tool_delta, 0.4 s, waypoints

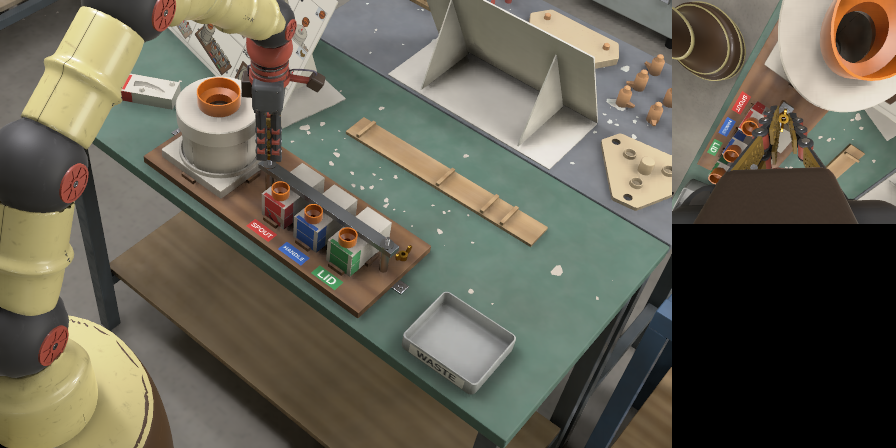R -48 1204 1246, 1 100 0, 5 0 100, 14. Camera 1316, 5 75 66, 100 -6 0

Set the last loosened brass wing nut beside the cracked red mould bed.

R496508488500500552494
